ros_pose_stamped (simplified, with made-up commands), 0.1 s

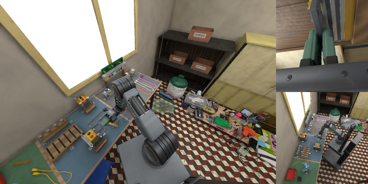R 357 252 117, -51 86 1, -1 1 -100, 7. Base. Camera 12 134 763, 61 -27 -75, -41 -91 0
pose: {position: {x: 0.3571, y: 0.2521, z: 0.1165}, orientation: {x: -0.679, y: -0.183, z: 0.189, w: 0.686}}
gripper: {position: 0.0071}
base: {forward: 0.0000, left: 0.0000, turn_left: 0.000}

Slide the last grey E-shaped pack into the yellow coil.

pose: {position: {x: 0.3504, y: 0.2640, z: 0.1174}, orientation: {x: -0.678, y: -0.183, z: 0.189, w: 0.686}}
gripper: {position: 0.0044}
base: {forward: 0.0003, left: 0.0000, turn_left: 0.000}
